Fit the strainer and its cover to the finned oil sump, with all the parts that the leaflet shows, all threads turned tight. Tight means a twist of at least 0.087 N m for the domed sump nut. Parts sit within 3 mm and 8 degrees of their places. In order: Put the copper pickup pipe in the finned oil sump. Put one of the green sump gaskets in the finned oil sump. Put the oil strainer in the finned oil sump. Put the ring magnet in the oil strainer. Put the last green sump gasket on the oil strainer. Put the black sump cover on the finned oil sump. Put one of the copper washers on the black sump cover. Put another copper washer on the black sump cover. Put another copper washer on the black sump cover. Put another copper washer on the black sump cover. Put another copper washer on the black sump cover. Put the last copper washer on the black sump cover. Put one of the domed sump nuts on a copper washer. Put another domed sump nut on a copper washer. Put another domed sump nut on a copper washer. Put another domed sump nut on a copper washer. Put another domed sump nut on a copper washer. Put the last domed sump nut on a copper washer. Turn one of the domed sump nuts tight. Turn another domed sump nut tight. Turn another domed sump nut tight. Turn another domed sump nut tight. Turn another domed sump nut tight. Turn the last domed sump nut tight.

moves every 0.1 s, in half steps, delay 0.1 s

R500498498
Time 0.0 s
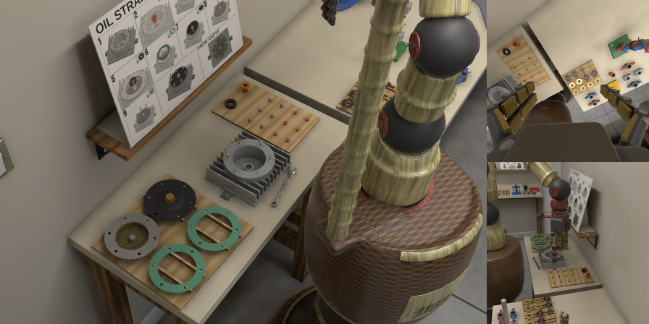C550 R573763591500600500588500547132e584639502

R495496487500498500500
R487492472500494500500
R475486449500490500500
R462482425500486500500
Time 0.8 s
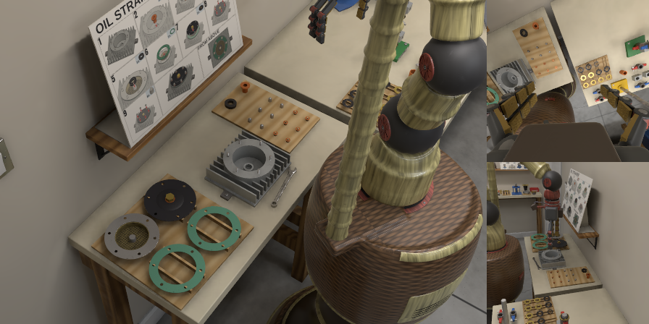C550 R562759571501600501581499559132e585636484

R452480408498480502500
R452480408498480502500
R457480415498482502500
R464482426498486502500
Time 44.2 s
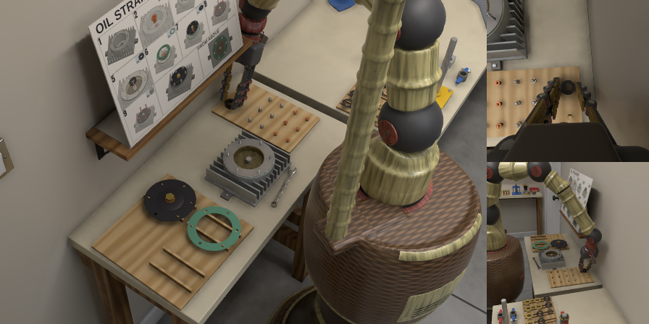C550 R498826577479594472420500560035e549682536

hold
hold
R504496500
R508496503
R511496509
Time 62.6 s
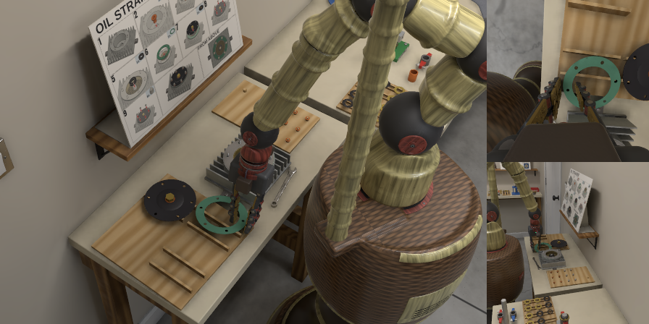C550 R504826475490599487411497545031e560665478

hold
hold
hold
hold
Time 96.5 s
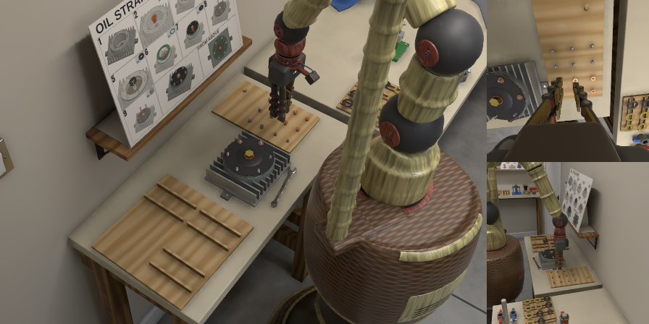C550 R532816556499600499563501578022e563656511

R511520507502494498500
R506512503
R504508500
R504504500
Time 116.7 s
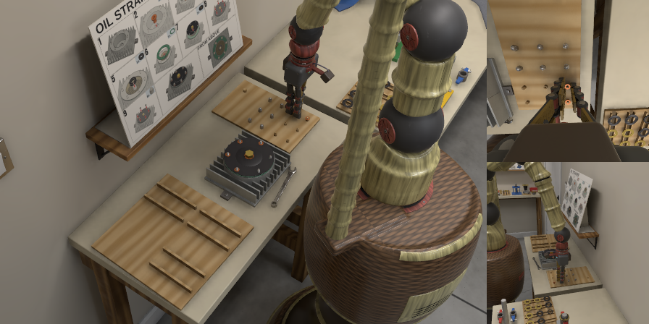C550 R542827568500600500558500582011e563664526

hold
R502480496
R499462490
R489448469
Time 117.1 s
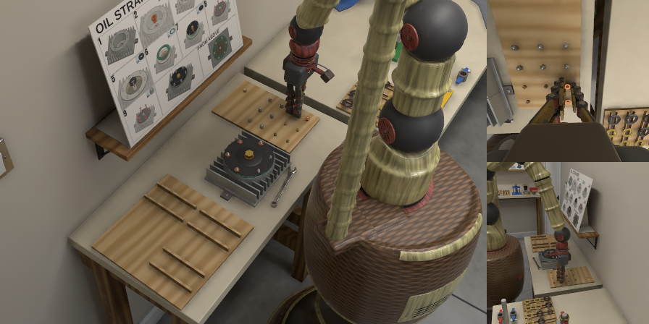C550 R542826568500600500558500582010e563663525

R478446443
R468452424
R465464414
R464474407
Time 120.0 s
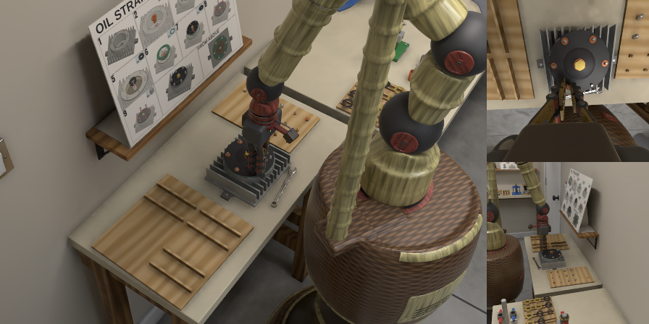C550 R515814505500600500558500582010e557650487

hold
R504500500
R504500502
R502498502
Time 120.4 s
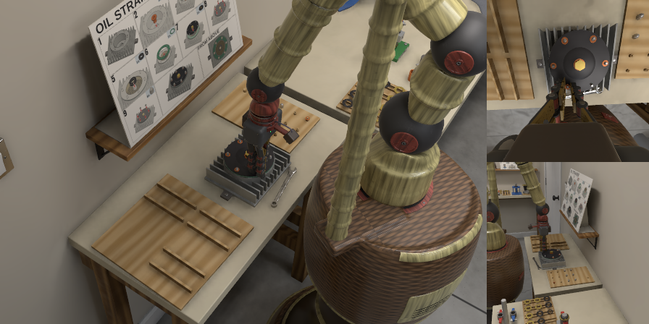C550 R515814505500600500558500582010e557650488

R500498500
R502498498
R502500498
R502502498
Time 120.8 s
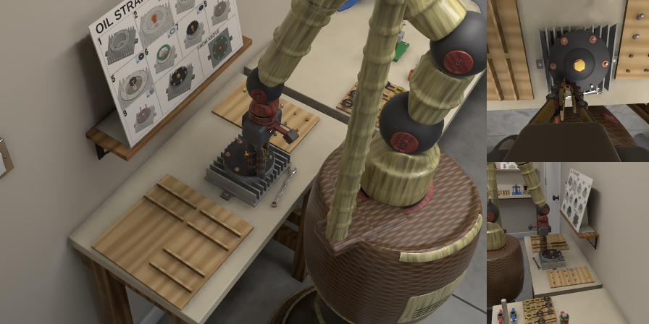C550 R515815506500600500558500582010e556651488

hold
R502502498
hold
hold
R502498500500500500506
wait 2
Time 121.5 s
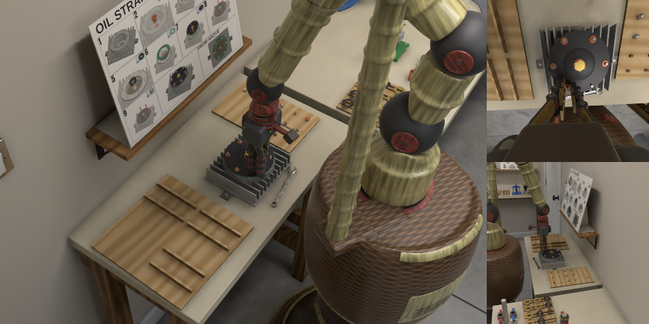C550 R515815506500600500558500582010e556651488

R502498498
hold
hold
R504490500
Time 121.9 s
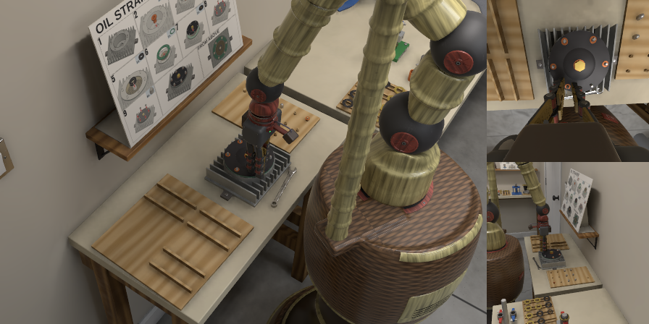C550 R514814506500600500558500582016e556651488

R506474503
R518462520500500502506
R537460550
R550474576
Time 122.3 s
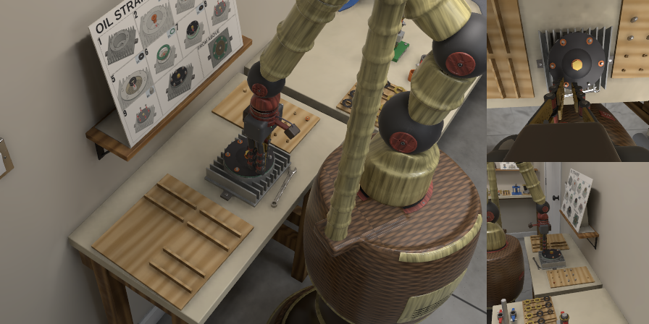C550 R516810507500600500558500582016e561648487

R557494589
R558510593
R558516595
R560518593
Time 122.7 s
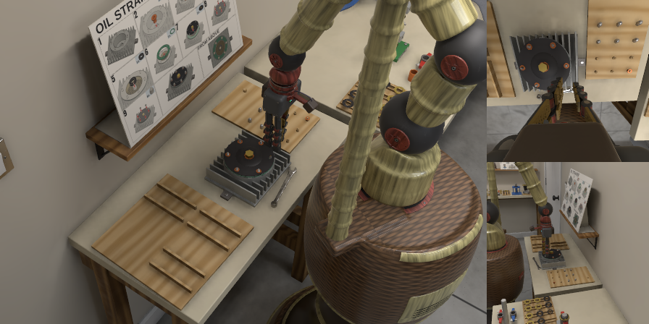C550 R526808523499600499558502582022e566647493

R562520593
R562522593
R562522593
R555524585
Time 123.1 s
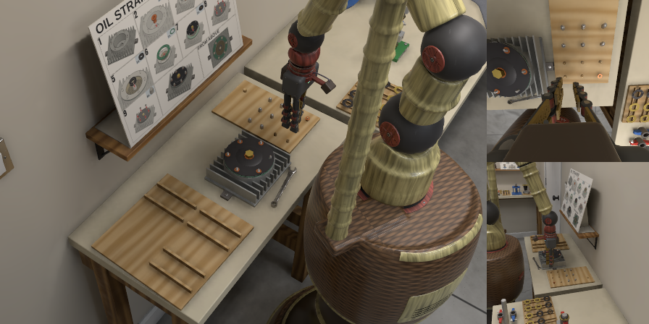C550 R540813546499600498558502582023e567651505

R545524569
R533524548
R519520528
R511516513
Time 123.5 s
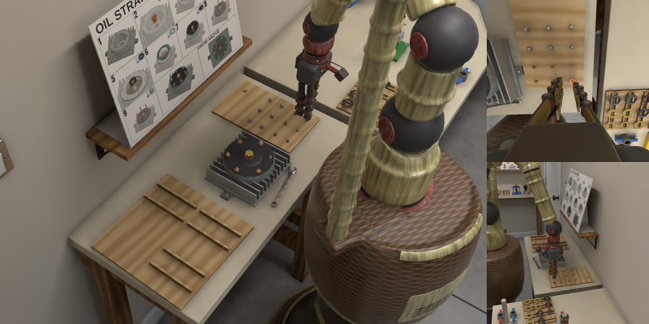C550 R549819561499600499558502582022e569656517

R506510503
R502506500502502498500
R502502500
R502500500
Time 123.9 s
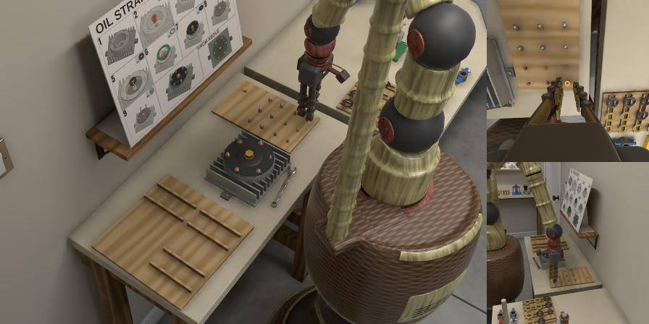C550 R550822562499600499558501582022e568658520

hold
R502498498
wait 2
R502502498
R500506498
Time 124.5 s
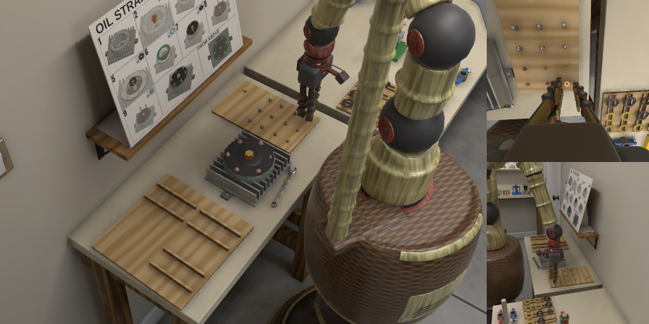C550 R550822562500600500558500581022e568658520

R500512498
R502516498
R502514498
R502506500
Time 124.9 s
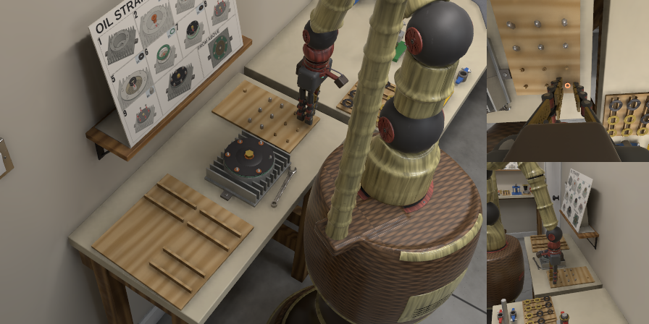C550 R550826562500600500558500581022e567660522

R502502498
R502500498
hold
R502498498500500500486
hold
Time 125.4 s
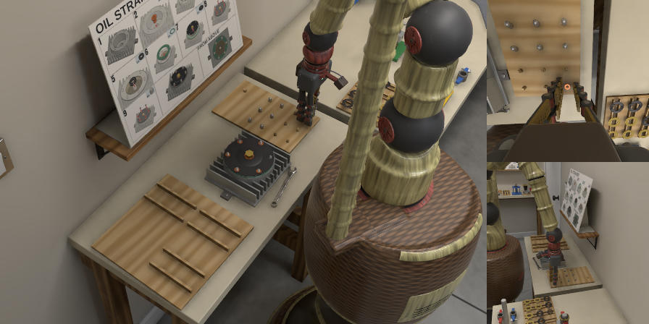C550 R550827562500600500558500581023e567661523

hold
hold
hold
hold
hold
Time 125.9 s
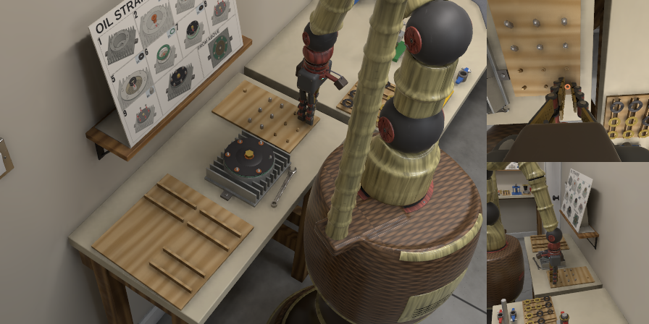C550 R550827562500600500558500581011e567661523

hold
R500480496500496500500
R497462492500492500500
R485444474500484502500
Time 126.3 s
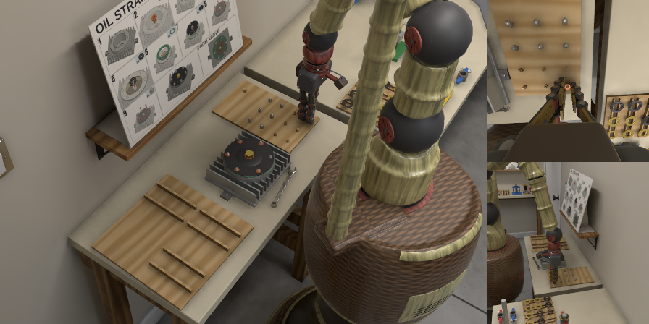C550 R550826562500600500557500582011e567660522

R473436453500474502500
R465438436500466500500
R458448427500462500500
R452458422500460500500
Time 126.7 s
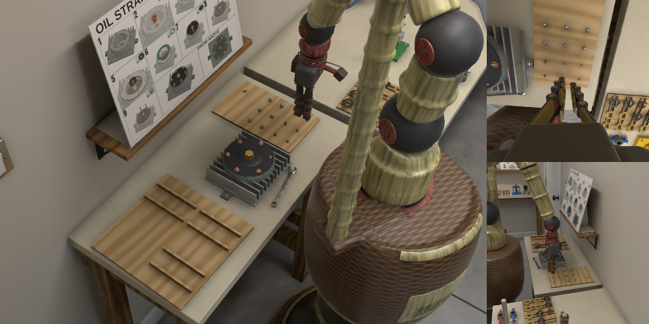C550 R545813553500600500542500591011e569652509

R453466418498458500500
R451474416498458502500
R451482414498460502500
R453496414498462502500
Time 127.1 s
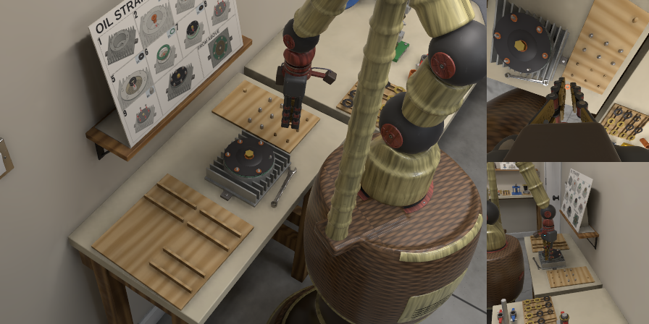C550 R534806536500600501513499599011e569646495

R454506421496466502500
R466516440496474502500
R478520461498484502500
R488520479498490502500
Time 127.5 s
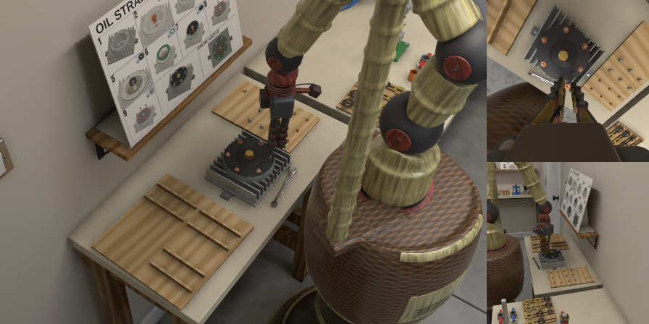C550 R524807520500600501488499599012e566646490

R495514487
R499510494
R502506496
R502502498
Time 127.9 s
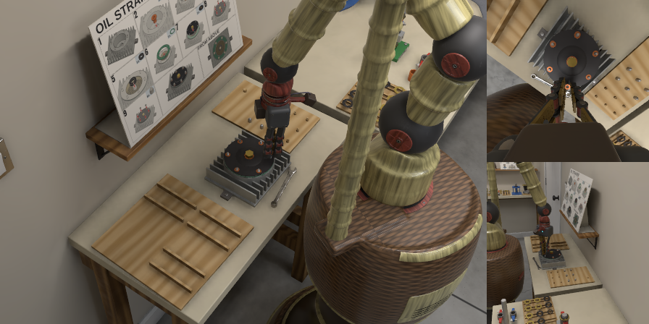C550 R522811517500600500484500599011e562648491

R502500500
hold
hold
hold
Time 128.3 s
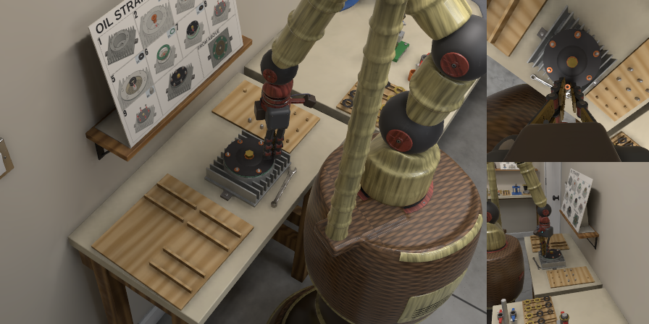C550 R522812517500600500484500599011e562649491

R502500498
R502506498
R502506498
R502502500
R504500500
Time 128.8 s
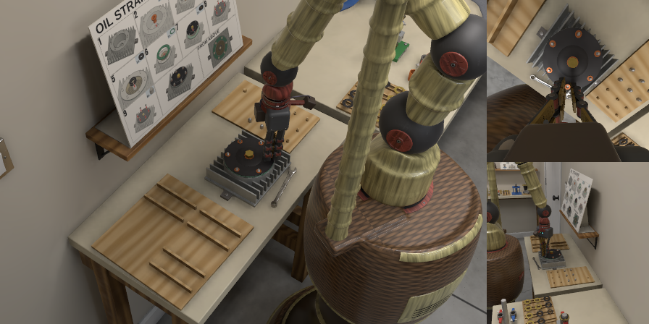C550 R522813516500600500484500599011e561649492

hold
R504500500
R500500502
R500500500
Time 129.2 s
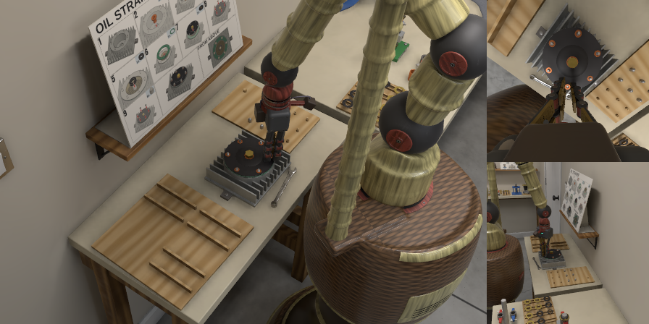C550 R522813517500600500484500599011e560650492

R500498498
hold
R504500496
hold
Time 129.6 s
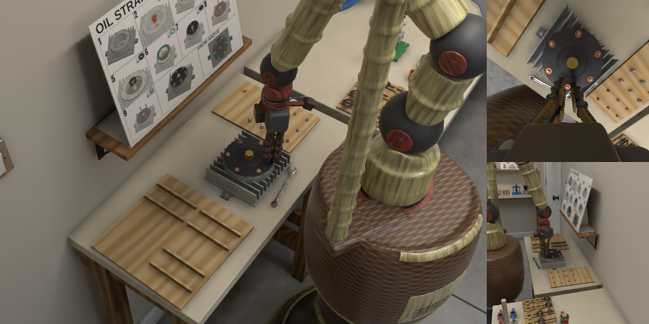C550 R522814517500600500484500599010e560650492

R504500500
R502500500
R502502500
hold
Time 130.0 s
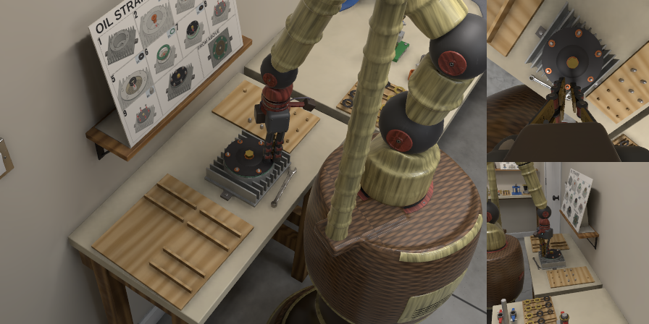C550 R522815517500600500484500599010e560650493

hold
R502498500500500500505
hold
hold
hold
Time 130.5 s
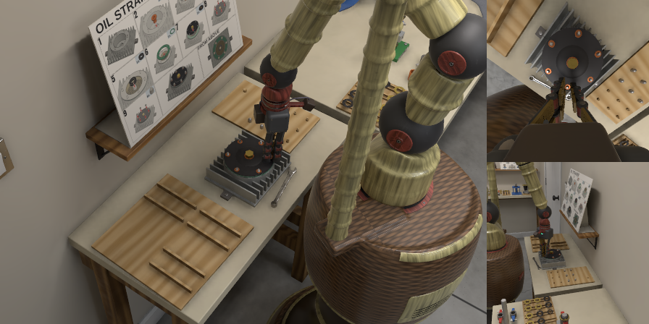C550 R522815517500600500484500599011e559650493

hold
hold
R504490500
R504474502500504500500
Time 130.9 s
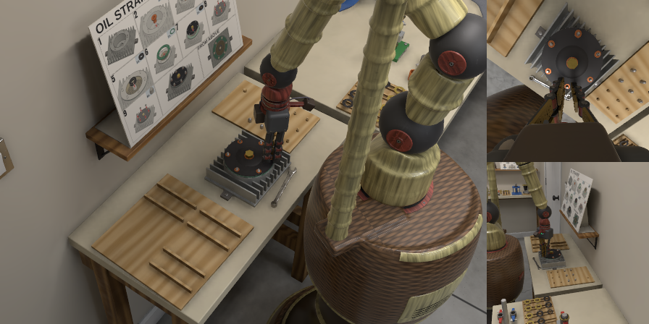C550 R522814517500600500484500599015e559650493

R502464522500514500504
R496464556500530500500
R493476582500544500500
R491496600500554500500
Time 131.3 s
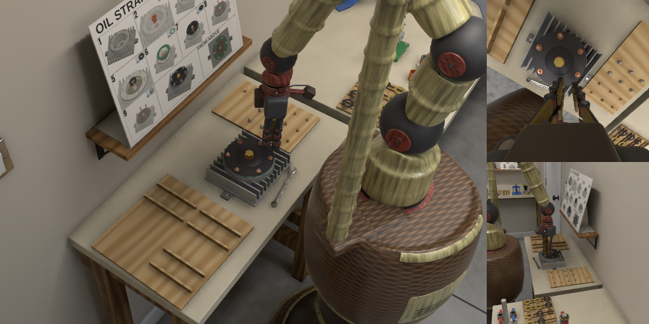C550 R522809522500600500495500600016e563648493

R493516602502558500500
R493530600502560498500
R495538584502552498500
R495542562502540500500
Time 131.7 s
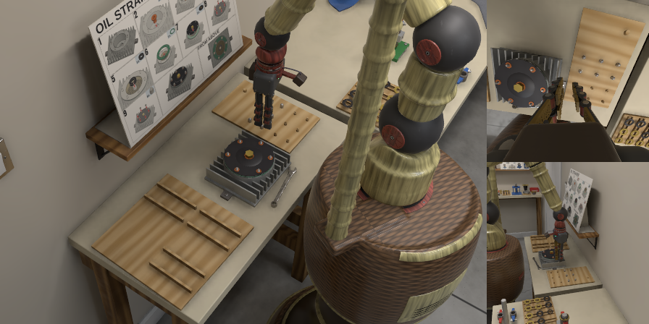C550 R519811544500600499537501593020e558652506

R498536536502528500500
R500526516502516500500
R503518506504508500500
R502512502
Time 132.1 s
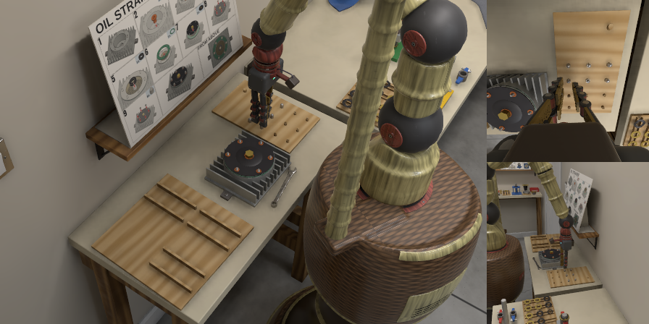C550 R518820554500600499557500582020e552659515

R502506500
R502502500
hold
hold
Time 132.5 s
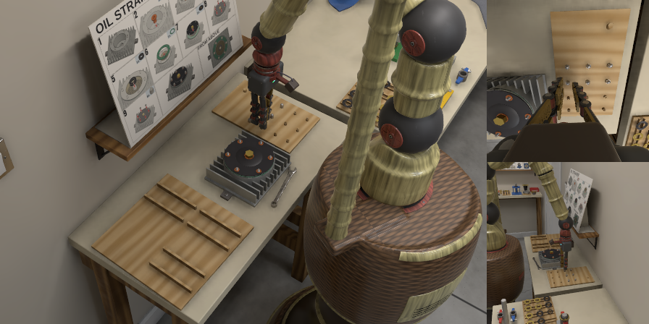C550 R518822554500600500558500582020e551660516

hold
R502504500
R502512502
R502518502
R502518500
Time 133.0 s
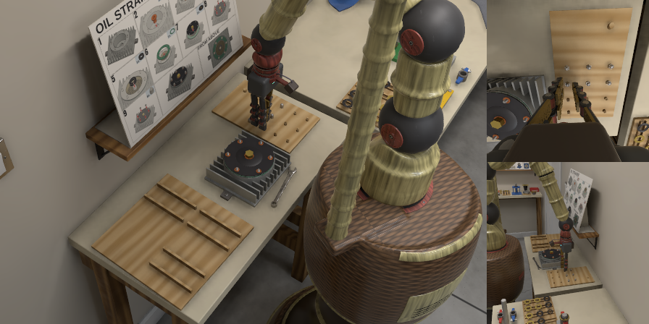C550 R518824555500600501558499582020e551661517

R504512498
R504506498
hold
R502500500
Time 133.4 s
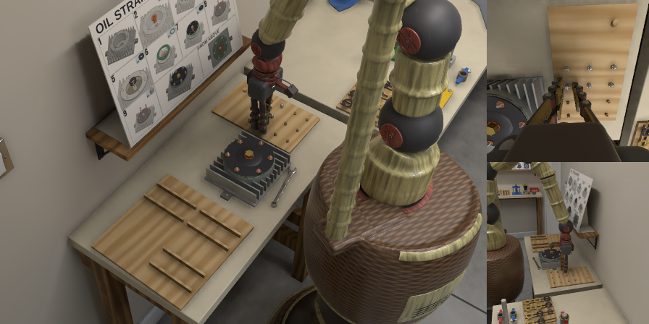C550 R519827555500600500558500582020e549663519

R500498500500502502480
hold
R502496498500500500500
hold
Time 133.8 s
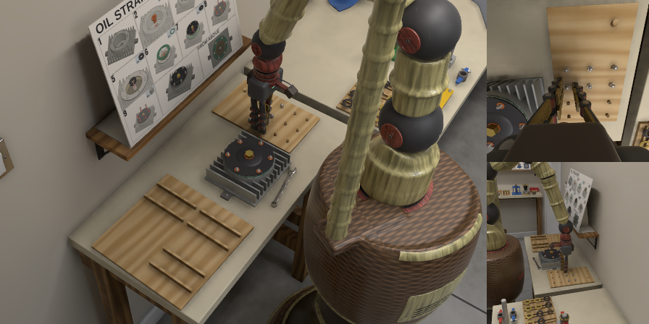C550 R518827555500600500558500581020e549664519

hold
hold
hold
hold
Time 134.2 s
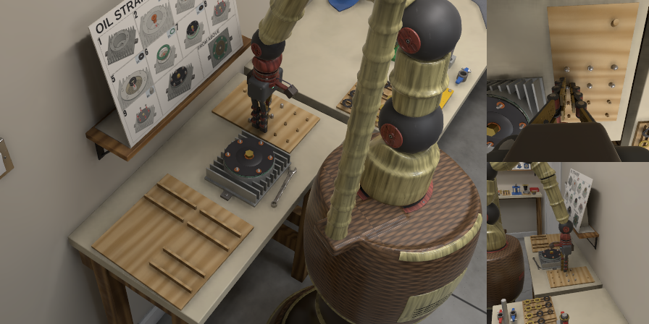C550 R518827555500600500558500581007e549664519

hold
hold
hold
hold
